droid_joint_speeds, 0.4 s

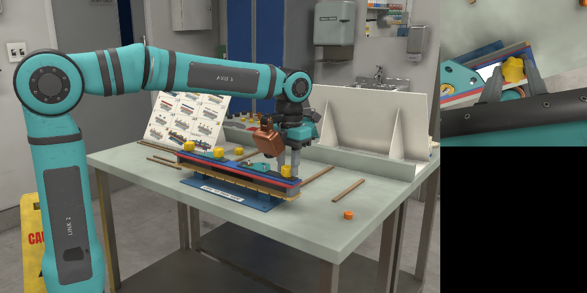R joints 40 -5 105 0 80 163, 477 -343 109, 0 0 -100, -39 -92 0, 35. Base. Camera -461 -635 477, 85 44 -30, 46 -89 -3

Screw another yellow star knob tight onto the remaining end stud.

[0.00, 0.00, 0.00, 0.00, 0.00, 0.02, 0.77, 0.000, 0.000, 0.000]
